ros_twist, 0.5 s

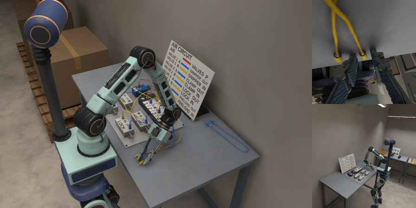R 255 -51 15, -73 -24 -63, 32 -95 0, 30. Base. Camera -199 -984 1161, 39 69 -61, 88 -48 1

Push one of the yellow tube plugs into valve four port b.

twist: {linear: {x: 0.001, y: 0.000, z: -0.001}, angular: {x: 0.01, y: 0.00, z: 0.00}}
gripper: {position: 0.000}
cmd_vel: {linear: {x: 0.000, y: 0.000}, angular: {z: 0.000}}
